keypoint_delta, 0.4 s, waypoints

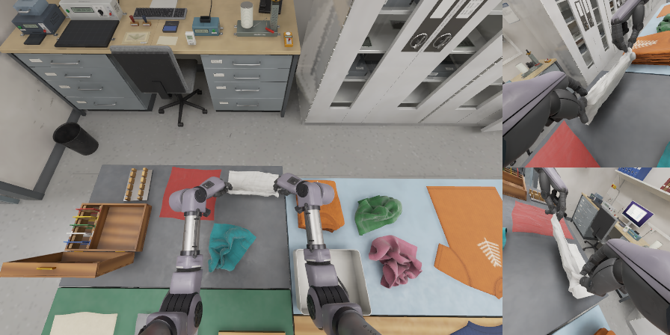R 122 826 260, -18 98 1, -69 -13 71, 0, tips 16 45 122, 21 56 125, 5 52 125, -12 43 56, -28 40 51. L -119 831 248, 24 97 -1, -56 14 -81, 0, tips 20 -70 112, 23 -79 126, 5 -36 117, -12 -43 55, -28 -40 51. Base. Camera 1772, 0 91 41, 100 0 0

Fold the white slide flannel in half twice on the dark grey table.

R500512470501500499501500499t502520490i499486494m500489494r500499501l500499501 L498513470502499500502499500t499498498i499505500m500501499r500501501l500500500 B500500500
